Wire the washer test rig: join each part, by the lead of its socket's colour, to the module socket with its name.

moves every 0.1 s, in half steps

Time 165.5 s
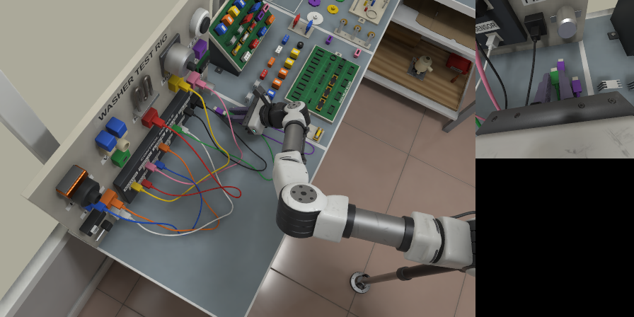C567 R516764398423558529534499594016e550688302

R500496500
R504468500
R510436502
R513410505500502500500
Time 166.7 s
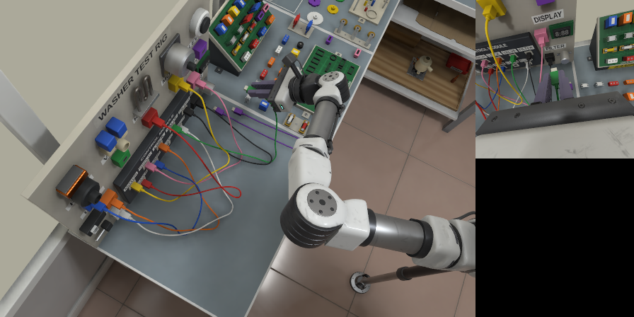C567 R530720392425558531538499593016e548661291

R559474418
R539478409
R516478402497502499500e513466406
R488478399e522462386
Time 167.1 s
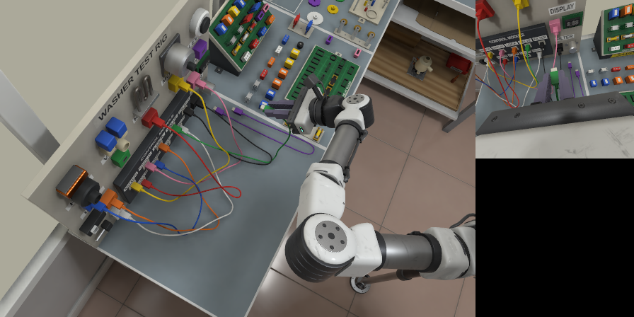C567 R539715373425558532539500592016e549655275

R467480401500502500500
R456482401
R453482403
R453480405500502500500
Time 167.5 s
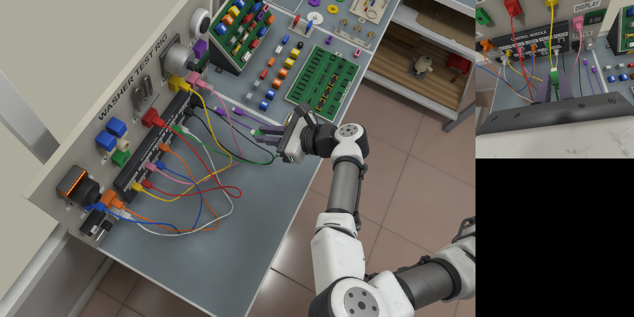C567 R531711353425558533540500592016e557649250

R452480406
R452480406
R453482403500502500500e578502402
R453482403e580516406
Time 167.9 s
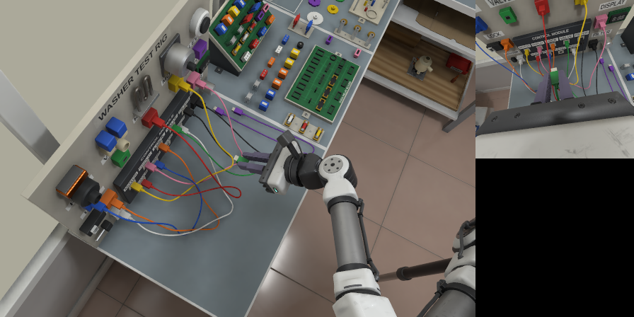C567 R521707333426558533541500591016e572647227

R452482406e577512420
R445480411500502500500
R438482419
R422486446500502500500
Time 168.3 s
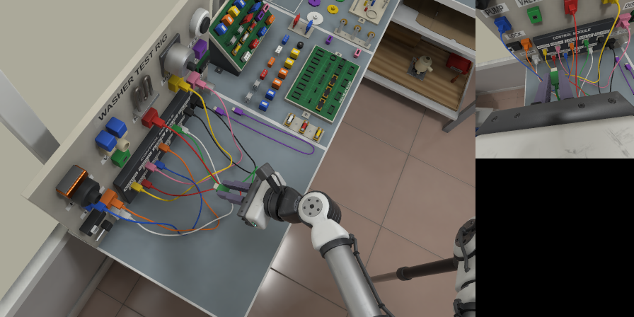C567 R509703315426558535542500591016e587646214

R406490478500502500500e483508510
R398496514500502500500e447530529
R400500536500502500500e433528545
R403502547
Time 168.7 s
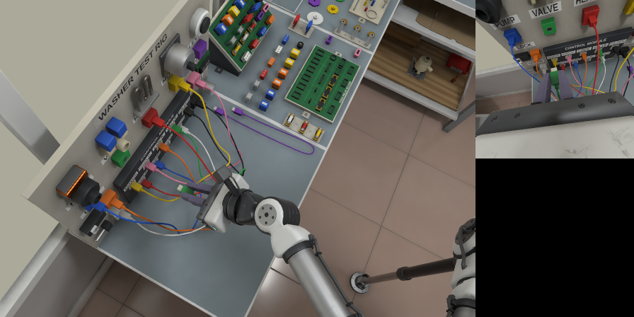C567 R489701315427558536544499590016e579649219

R406502548
R406504550501502502500
R411508546
R429510537
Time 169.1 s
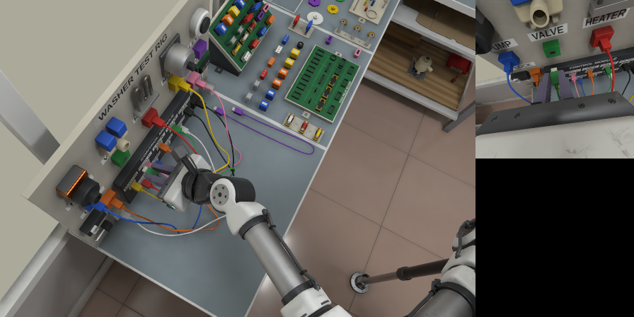C567 R469702325427558537545499589016e566652233

R451512527
R474508516
hold
hold
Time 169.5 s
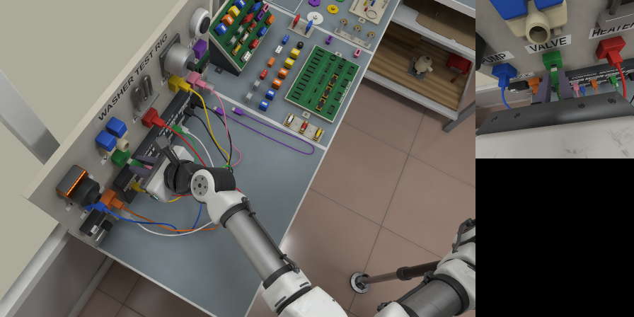C567 R463703329427557537545499589016e562654238

hold
R493502503
R487504506
R486502509
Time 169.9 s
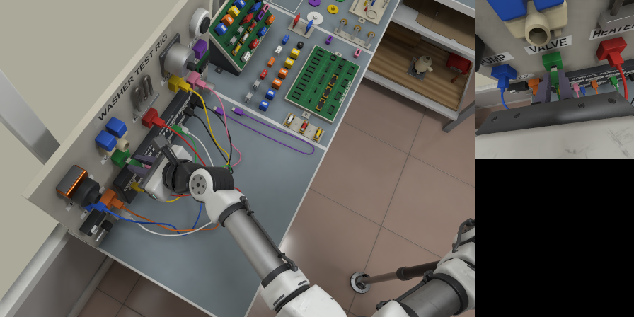C567 R461704330427557537545499589016e561654239

R486500509
R488500508
R485498507500502500500
R482500508
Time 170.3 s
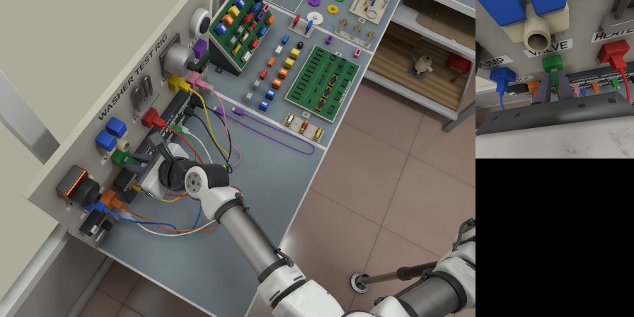C567 R460704331428558537545499589016e560654242

R482500508
R482500508
hold
hold
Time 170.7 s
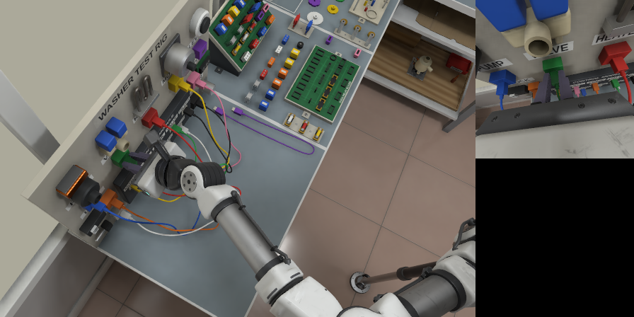C567 R459704331428559537546499589016e559654243

hold
R486500509
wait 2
R485500509
R483500510
hold
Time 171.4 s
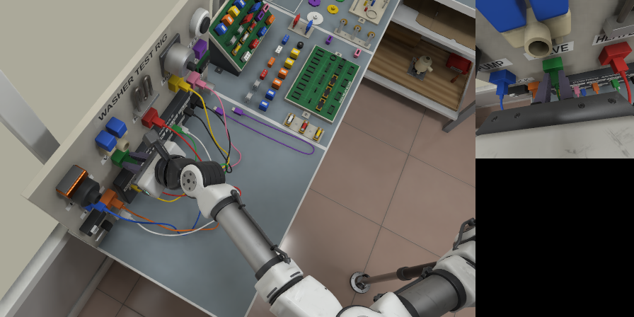C567 R459704331428559537545499589016e559654243

hold
R493500503
R502500499
R504500498
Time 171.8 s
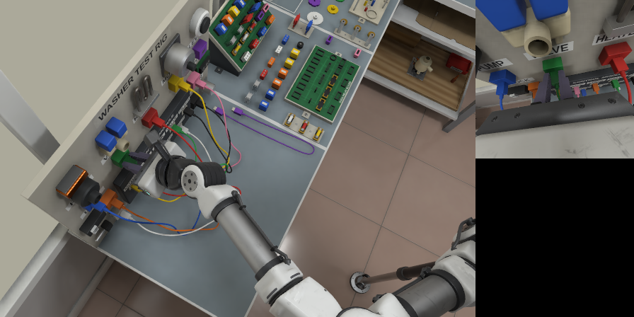C567 R459704331428558537545499589016e559654242

hold
hold
R500500500500500500500
hold
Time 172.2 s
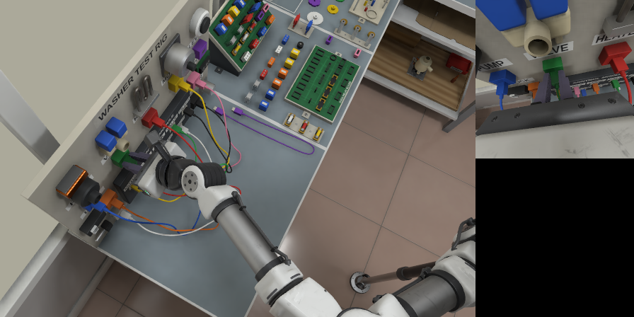C567 R459704331428558537545499589016e559654242

hold
hold
R500500500
hold
hold
hold
R500500500500500500510
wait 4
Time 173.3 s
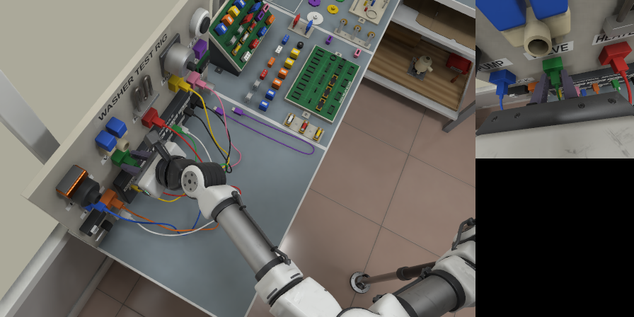C567 R459704331428558537545499589026e559654242

R518492492
R548480480501500502500
R568474495
R575478529
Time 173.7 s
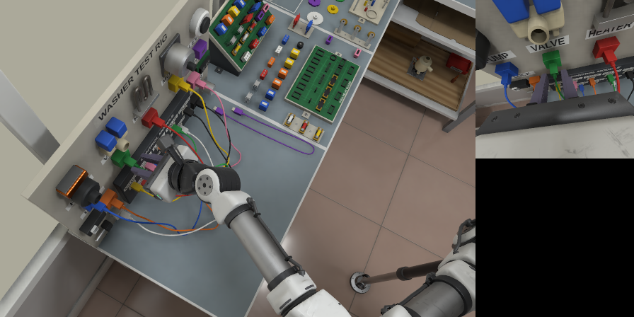C567 R467701329427558537545499589026e563652236

R571488566
R562496586
R558500592
R557500595e471494556
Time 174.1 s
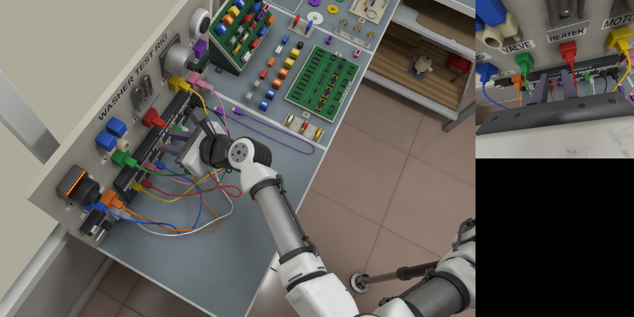C567 R481699344427558537545500589026e560651242

R556498595
R556498595
R556500595
R556500593
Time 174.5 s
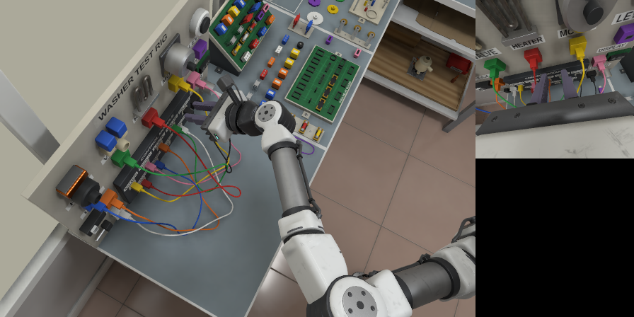C567 R493699364427558537545499589026e554651255

R556502593
R558504592e482496584
R560516587
R565530578
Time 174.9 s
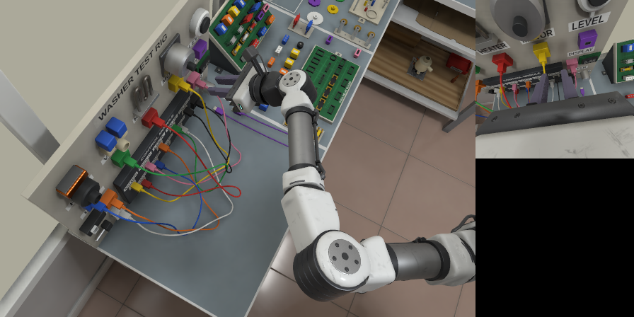C567 R505700383427558537545500589026e550651272

R568550561
R570568540
R567580526
R566584518
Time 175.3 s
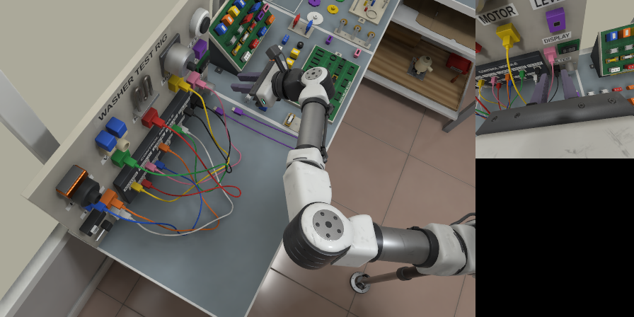C567 R519713392427558537545499589026e548659284

R564586514
R563584512e496546539
R553572510e499538536
R541554507
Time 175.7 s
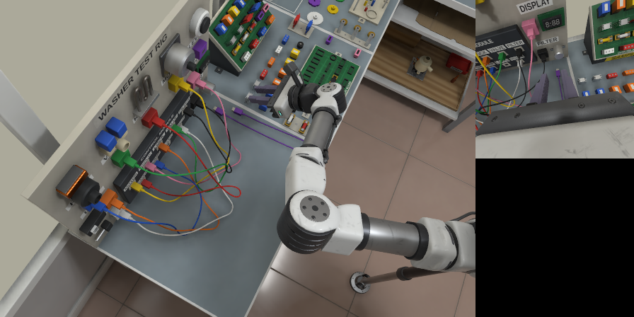C567 R532730395427558537545499589026e547668292

R524534504
R511514504
hold
hold
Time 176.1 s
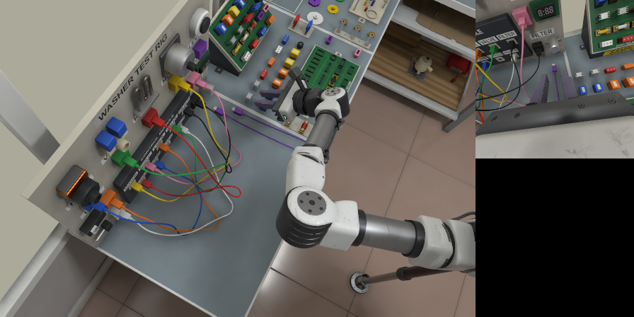C567 R535734396427558537545499589026e547671294

R496502500
R479520507500502500500
R458540515
R442558523500502500500
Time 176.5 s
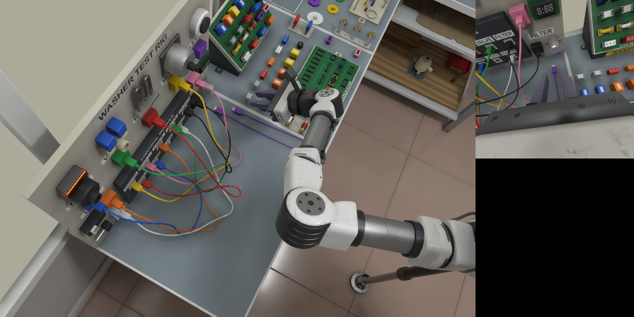C567 R531738397428558538546499589026e547674295

R437568525500502500500e503536516
R439576522e505538520
R444580517501502502500
R447586514
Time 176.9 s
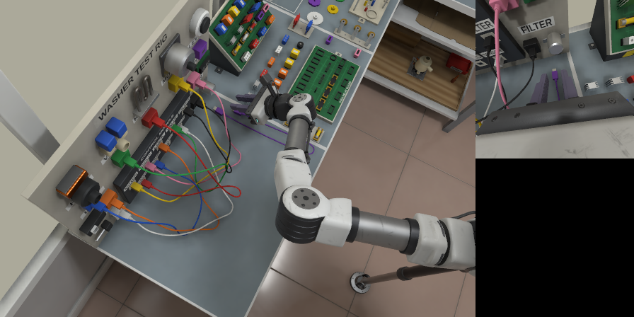C567 R518753402428558538546499589026e548682299

R449580515
R460566510
R473550508
R484538503
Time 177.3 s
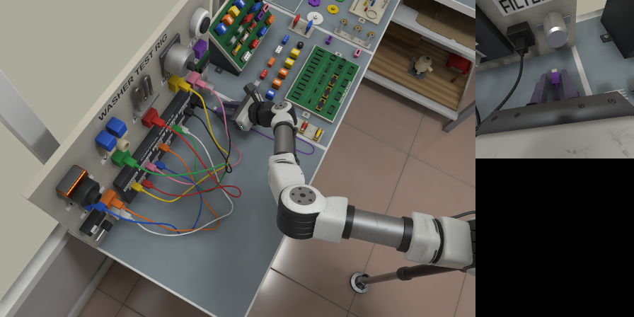C567 R509768404428557538547499589026e551691303

R490528502
R496516502
hold
hold
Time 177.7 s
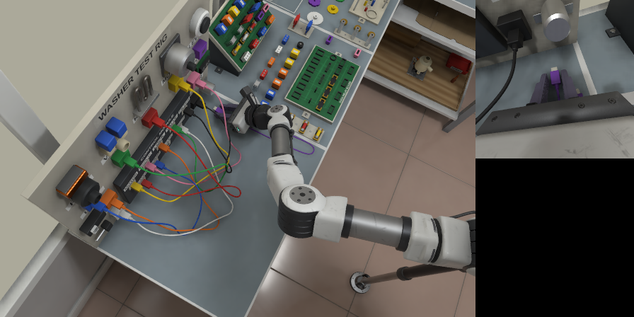C567 R508771405428557539547499588026e551694304

hold
R500500500500500500474
hold
hold
hold
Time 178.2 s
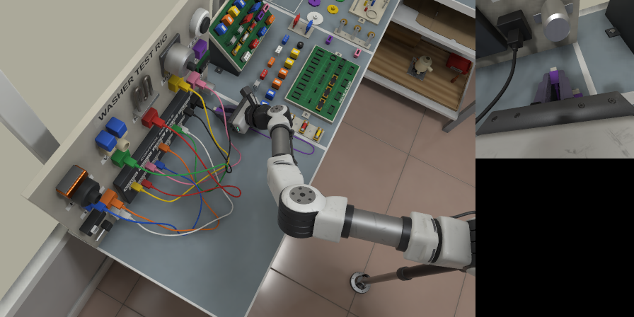C567 R508771405428557539547499588016e551694304

hold
hold
R506484499
R519454498
R525424497
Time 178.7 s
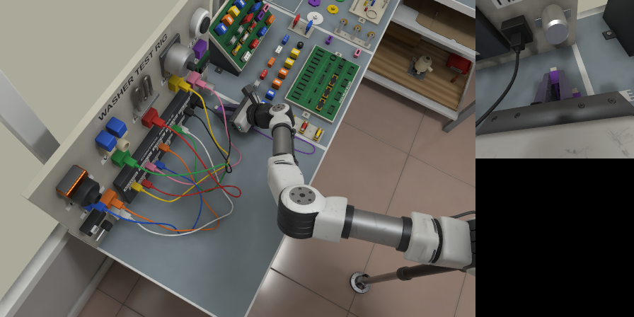C567 R509767404428557539547499588016e551691302

R523406498e487436486
R517398499
R516394501
R516396501
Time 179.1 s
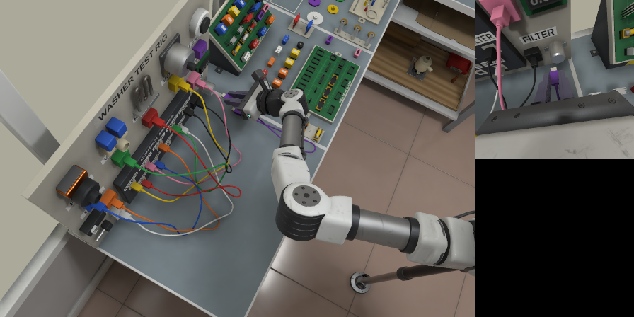C567 R514747404428557539547499588016e548678299

R516396501
R506400493499498498500
R486408480e501434473
R460432461
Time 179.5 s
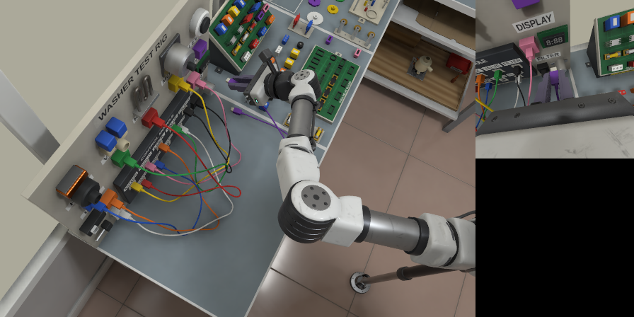C567 R515726402428558538546499589016e548665295

R435464446
R422490433
R424500423
R436502415
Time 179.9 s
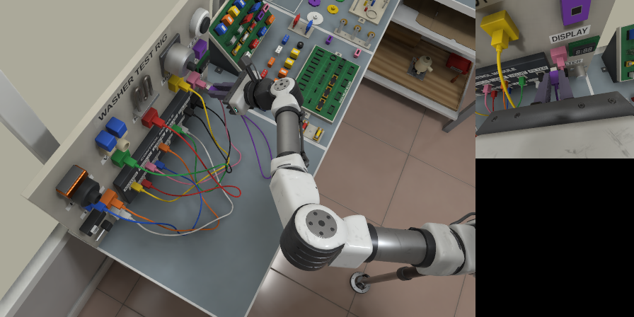C567 R501722389428558538546499589016e548661281

R446500408
R452500406
R453500403500498500500e517484424
R455516413
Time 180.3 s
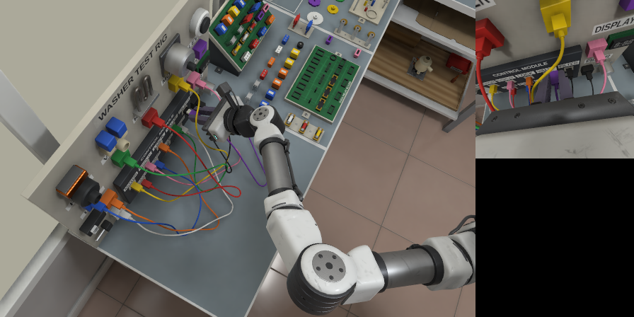C567 R490722370428558538546499589016e550659264

R463542429
R472574454
R483594482
R488604499
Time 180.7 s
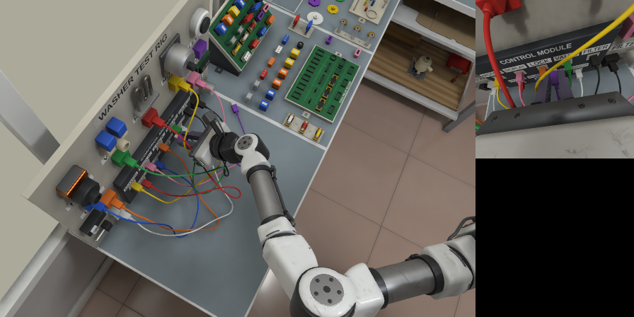C567 R483735360428558537545499589016e551667258

R490604507
R487590506
R484566508
R484538508
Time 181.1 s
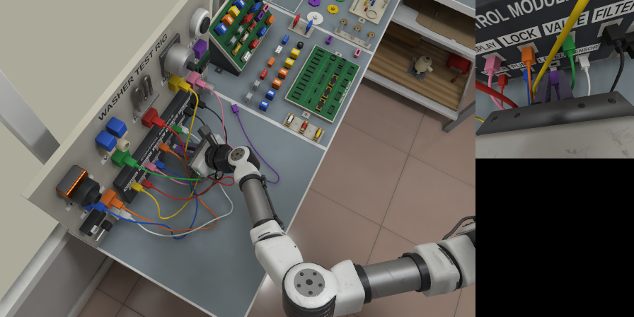C567 R480753361427558537545499589016e550681262

R492516506
hold
hold
R492500502501498502500
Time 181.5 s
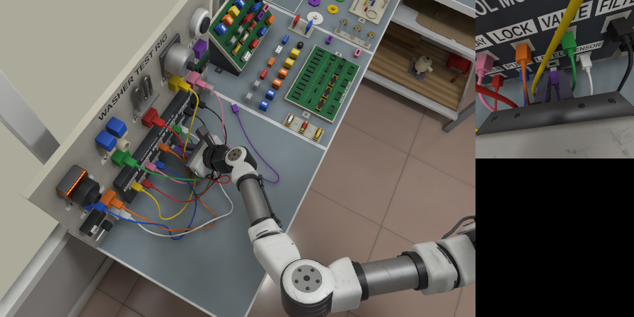C567 R479755362427558537545499589016e550683263

R485502505
R482502508
R485500509
R485498507
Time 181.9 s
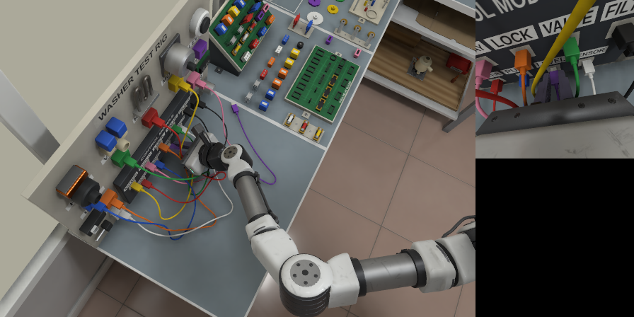C567 R476755363427557537544500590016e549684266

R485498507
R479498507
R476498511
R475500512
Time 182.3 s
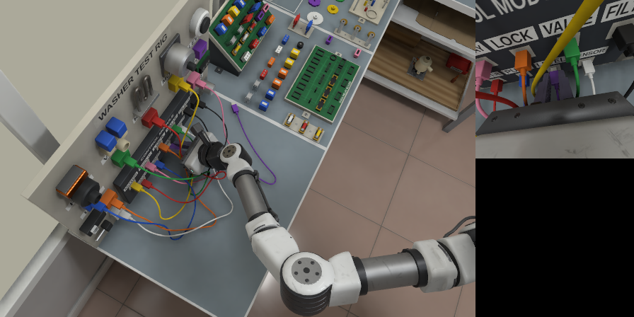C567 R476755363428559536544499590016e549683267

hold
hold
R485500507
R494500501
R503500496
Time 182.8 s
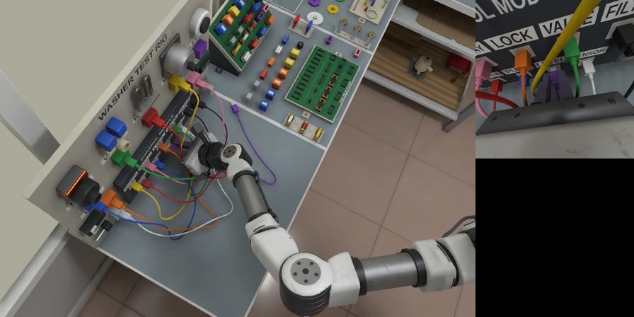C567 R476755363427558536544500590016e549683266

R512500492
R513500494501500497500
R505500497499500494500
R500500500497500493500
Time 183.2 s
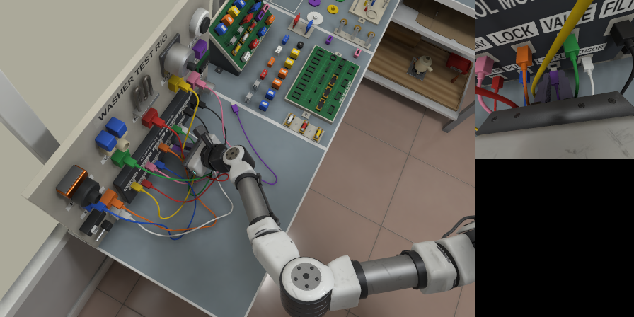C567 R478755362428559537544499590016e549683264

R500500500496500491500
R502498499496500491500
R499498498496500491500
R500500500496500491500
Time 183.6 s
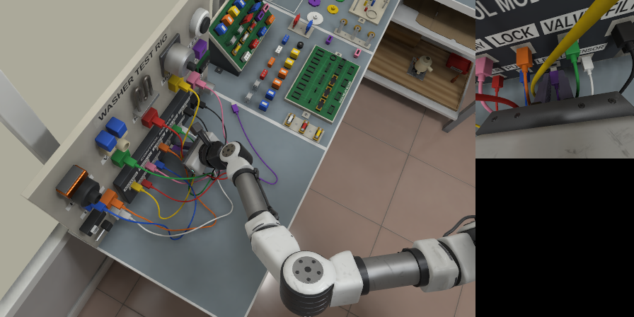C567 R478755362432564535544499590016e549678266

R500498500496500491500
R502498499497500493500
R500500500497500493500
R500500500496500491500
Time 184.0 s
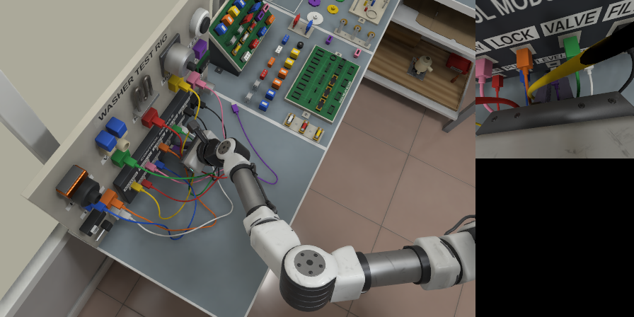C567 R478755362435569533544499590016e548674269

R500500500496500491500
R502500499496500491500
R500498500497500493500
hold
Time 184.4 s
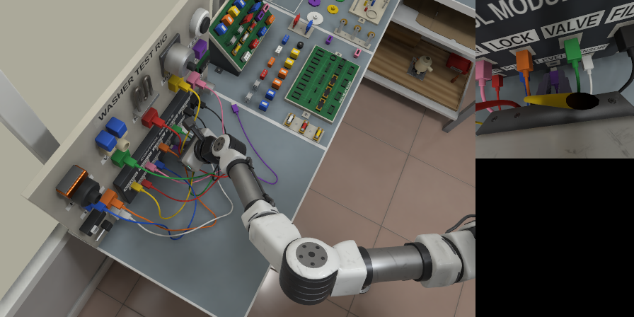C567 R478754362440574531544499590016e548671271

R500500500
hold
hold
R500502500502502504500
R498502501503502507500
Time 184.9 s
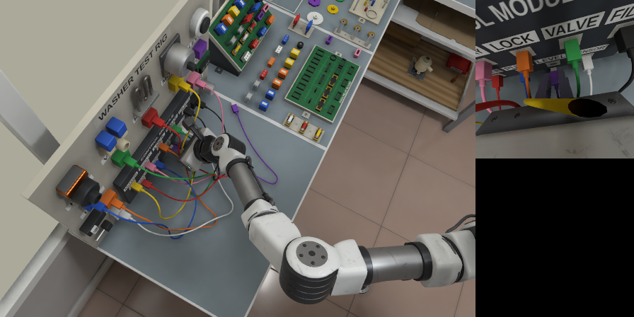C567 R478754362439573531544499590016e548671271

R498502501503500507500
R498502501504500509500
R497502504504500509500
R497502504503500507500e500508500
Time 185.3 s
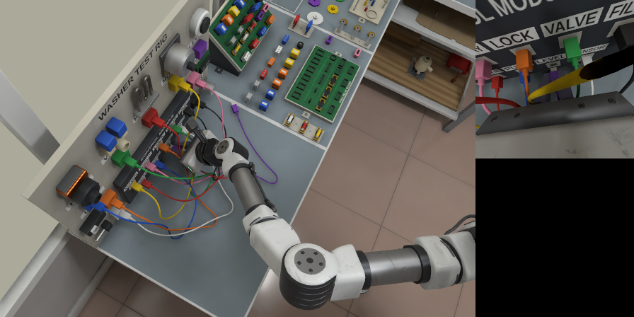C567 R478755362435568533545499589016e548675269

R492502506e499504507
R487500506501500502500e498506510
R484502508e499504512
R484500508
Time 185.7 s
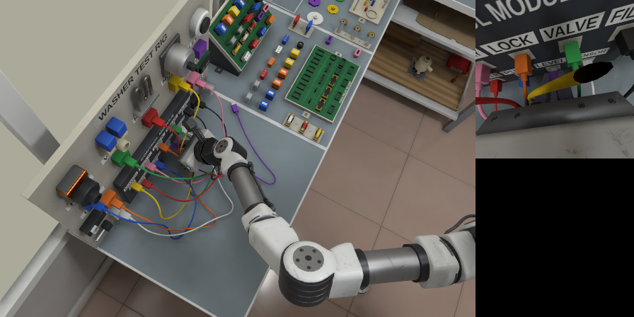C567 R476755363434567534544499590016e548675270

R484500508
R480500509
R480500509
hold
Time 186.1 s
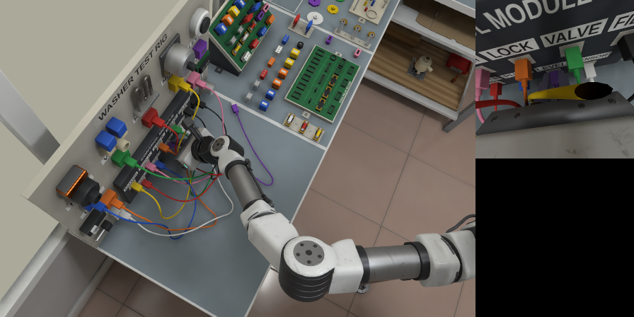C567 R475755364435568533544499590016e548675272

hold
R496498502
R502498499
R504498498
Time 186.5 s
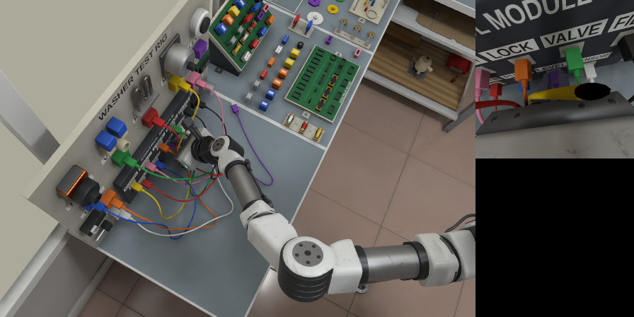C567 R475755364434567533544499590016e548675272

hold
hold
R500498500
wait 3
R502498499500500500510
hold
